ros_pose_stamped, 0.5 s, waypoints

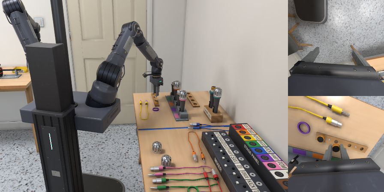R 519 -354 64, 0 0 -100, 75 66 0, 25. L 337 428 287, 0 0 -100, 0 100 0, 110. Base. Camera -1109 -692 734, 89 23 -38, 25 -97 0
right_pose: {position: {x: 0.5194, y: -0.3544, z: 0.0642}, orientation: {x: 0.410, y: 0.912, z: -0.001, w: 0.001}}
right_gripper: {position: 0.0255}
left_pose: {position: {x: 0.3374, y: 0.4275, z: 0.2873}, orientation: {x: 0.000, y: -1.000, z: 0.001, w: 0.001}}
left_gripper: {position: 0.1100}
base: {forward: 0.0000, left: 0.0000, turn_left: 0.000}

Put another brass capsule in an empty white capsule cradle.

right_pose: {position: {x: 0.5527, y: -0.4068, z: 0.1554}, orientation: {x: 0.410, y: 0.912, z: -0.001, w: 0.001}}
right_gripper: {position: 0.0135}
left_pose: {position: {x: 0.3368, y: 0.4269, z: 0.2877}, orientation: {x: 0.000, y: -1.000, z: 0.000, w: 0.001}}
base: {forward: 0.0002, left: 0.0001, turn_left: 0.000}
